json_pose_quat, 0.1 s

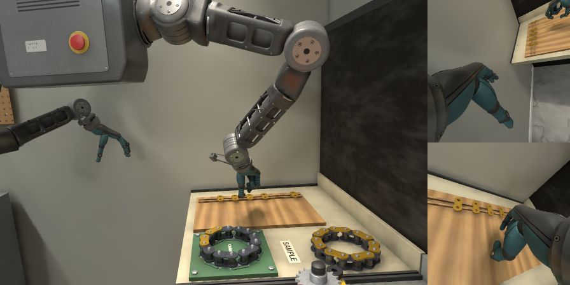R 264 -403 80, 3 1 -100, 92 -40 2, 18, tips 17 24 106, 17 70 108, 6 44 74, -10 40 66. L 352 121 209, -1 -1 -100, -71 71 0, 96, tips 15 12 123, 21 -106 124, 4 -106 125, -13 -107 122. Base. Camera -713 -439 456, 97 14 -18, 14 -99 -5
{"right": {"position": [0.264, -0.403, 0.080], "rotation": [0.003, 0.837, 0.547, 0.013], "gripper": 0.018, "thumb": [0.017, 0.024, 0.106], "index": [0.017, 0.070, 0.108], "middle": [0.006, 0.044, 0.074], "ring": [-0.010, 0.040, 0.066]}, "left": {"position": [0.352, 0.121, 0.209], "rotation": [0.004, 0.384, -0.923, 0.003], "gripper": 0.096, "thumb": [0.015, 0.012, 0.123], "index": [0.021, -0.106, 0.124], "middle": [0.004, -0.106, 0.125], "ring": [-0.013, -0.107, 0.122]}, "base": [0.000, 0.000, 0.000]}

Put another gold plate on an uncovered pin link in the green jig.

{"right": {"position": [0.305, -0.423, 0.080], "rotation": [0.009, 0.907, 0.421, 0.012], "thumb": [0.017, 0.023, 0.106]}}
